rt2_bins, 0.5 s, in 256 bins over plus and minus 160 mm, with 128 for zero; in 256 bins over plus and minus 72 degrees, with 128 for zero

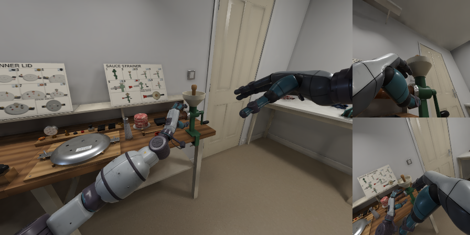R 606 -232 1169, 40 73 -55, 91 -38 16, 119, tips 21 -13 152, 30 130 154, 6 130 155. L 896 -100 1010, 75 -63 -19, -37 -16 -91, 76, tips 22 -10 154, 30 -106 155, 6 -106 155. Base. Head -4 23. Camera 270 -6 1264, 92 -6 -39, -7 -100 0

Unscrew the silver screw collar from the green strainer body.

0 128 128 128 128 128 128 0 128 128 128 128 128 128 128 128 128 155 121 119 128 128 128 93 128 128 128 128 128 128 128 128 128 128 128 128 128 128
